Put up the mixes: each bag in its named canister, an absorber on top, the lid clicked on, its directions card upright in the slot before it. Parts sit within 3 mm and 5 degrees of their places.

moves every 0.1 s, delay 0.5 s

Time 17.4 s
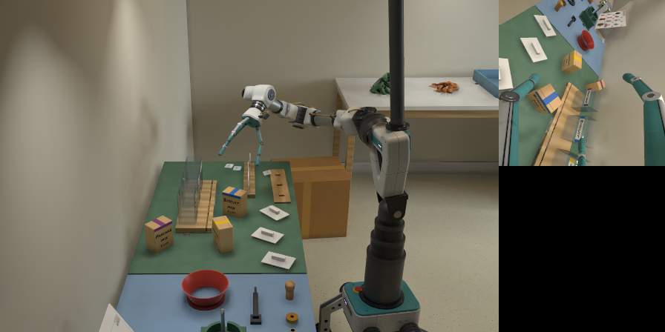C525 R484722760460559430412454512175t500404700i583548700m417548700e558726870

hold
R501501498
R501510496499500499500t500506500i495497500m505497500
R501522494498500499500t500512500i490494500m510494500
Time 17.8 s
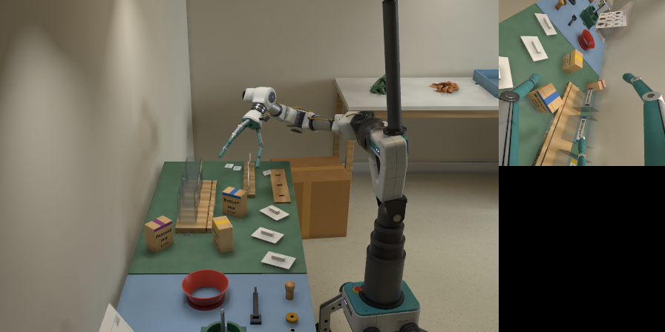C525 R484723760459559430412454512175t500404700i583548700m417548700e557729870

R501537491497500498500t500512500i490494500m510494500
R501547489496501497500t500511500i491495500m509495500
R501548489496501497500t500511500i490495500m510495500
R501542489496501497500t500511500i490495500m509495500
R501527493t500511500i491495500m509495500
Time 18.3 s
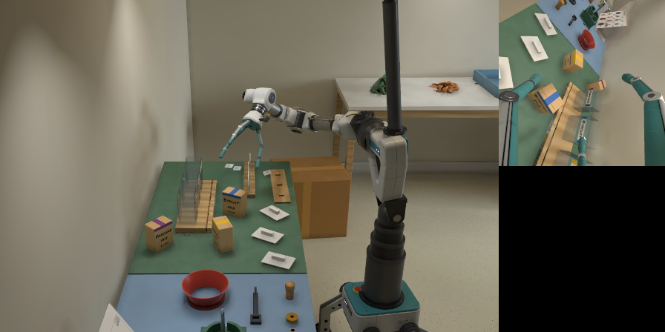C525 R484725759460559430412454512165t500411700i577544700m423544700e558731870

R501514495t500510500i491494500m509494500
Rt500503500i496497500m505497500
Rt500501500i500500499m500500499
Ri500500499m500500499
